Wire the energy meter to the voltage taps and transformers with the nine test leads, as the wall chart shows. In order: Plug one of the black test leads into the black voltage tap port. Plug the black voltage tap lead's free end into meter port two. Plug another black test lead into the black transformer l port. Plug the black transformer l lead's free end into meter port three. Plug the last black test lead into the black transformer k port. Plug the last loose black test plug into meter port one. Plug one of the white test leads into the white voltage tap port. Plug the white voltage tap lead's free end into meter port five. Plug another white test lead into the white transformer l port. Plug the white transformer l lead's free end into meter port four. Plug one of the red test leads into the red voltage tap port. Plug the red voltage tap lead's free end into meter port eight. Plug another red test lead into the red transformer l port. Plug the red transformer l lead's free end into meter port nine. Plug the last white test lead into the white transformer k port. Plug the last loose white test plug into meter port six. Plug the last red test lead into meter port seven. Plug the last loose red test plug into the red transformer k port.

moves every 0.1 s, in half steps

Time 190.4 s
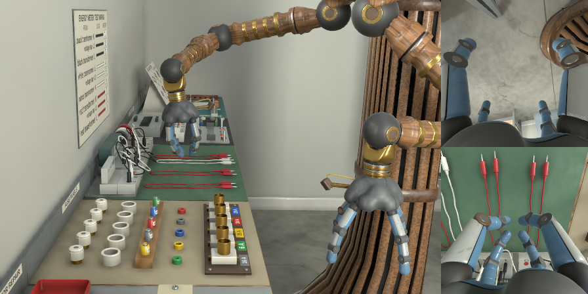C514 R477611678520598502434515427032t500475679i525500679m500526679r475500679e502519770 L592625525500600500452500588195t500610679i610500679m500390679r390500679e686561572

R575528455499500470500e498544451
R564528462499500477500e501538462
R553526470499500486500e502530471
R539520478
R528514486499500497500
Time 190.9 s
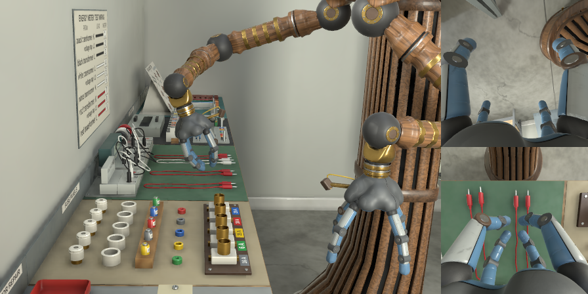C514 R493618667538593502437527427032t500475679i525500679m500526679r475500679e502527761 L592625525500600500452500588195t500610679i610500679m500390679r390500679e686561572

R514506496
hold
hold
R502498501
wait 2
R511498504499502497500
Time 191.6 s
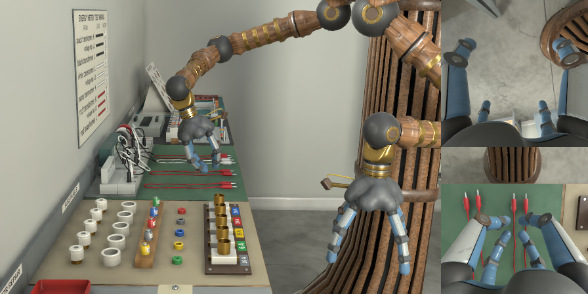C514 R495619666538592501438527427032t500475679i525500679m500526679r475500679e502528760 L592625525500600500452500588195t500610679i610500679m500390679r390500679e686561572

R520498504499504493500
R523500504500506488500
R523500504500508484500
R527502506500510479500
R531504506499510477500
